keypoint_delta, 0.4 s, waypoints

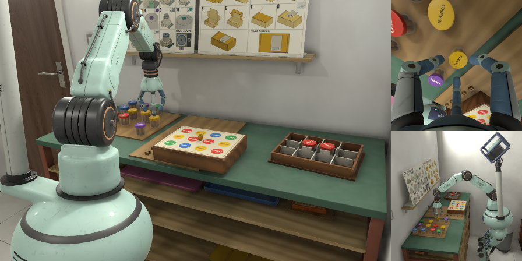R -205 448 1369, -5 100 4, 95 6 -30, 56, tips 0 -36 146, 31 18 146, -31 18 146. Base. Camera 535, -2 37 93, 100 5 0

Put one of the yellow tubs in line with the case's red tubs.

R500535503t500499500i500500500m500500500 B500500500
